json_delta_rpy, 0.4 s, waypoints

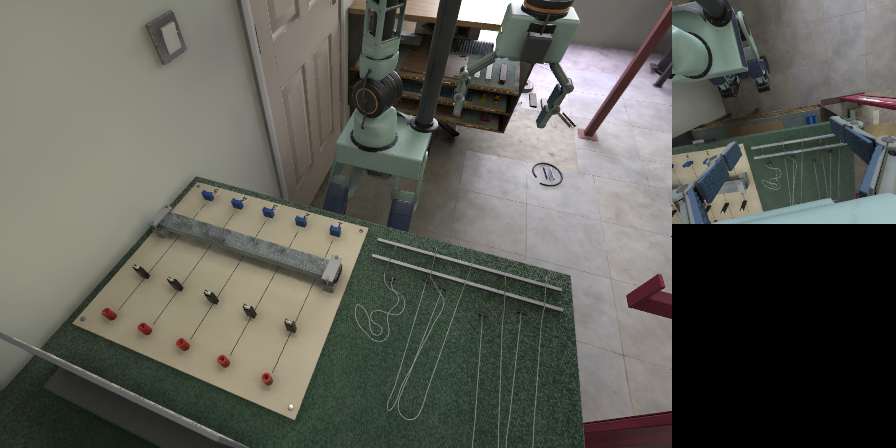R 256 291 272, 1 -1 -100, -9 100 -1, 138. Base. Camera 873 201 644, -58 -23 -78, -35 94 -2

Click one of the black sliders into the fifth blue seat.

{"arm": {"position": {"x": 118.6, "y": -33.1, "z": -73.8}, "rotation": {"roll": -0.9, "pitch": 0.2, "yaw": 17.1}}, "base": {"forward": 0.0, "left": 0.1, "turn_left": 0.0}}
